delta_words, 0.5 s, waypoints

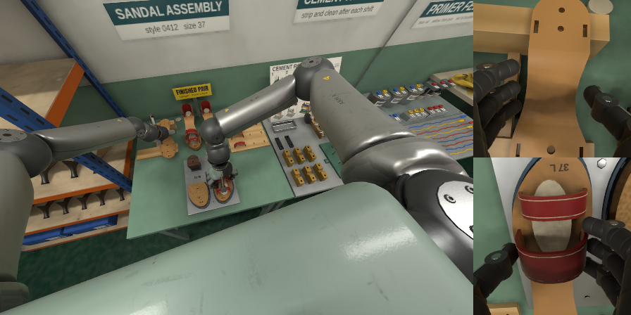R -62 643 282, -2 100 2, -97 -1 -25, 66, tips 0 -42 145, 23 37 146, 0 41 147, -23 36 146. L -388 664 559, -15 77 61, 97 0 24, 64, tips 0 42 145, 23 -40 147, 0 -40 147, -23 -39 147. Base. Head -19 58. Camera 711, 0 85 53, 100 0 0

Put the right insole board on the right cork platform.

R down 2 close 3t500501499i500501500m500499500r500501500 L down 1 close 7t500494500i500505500m500505500r500504500 B500500500
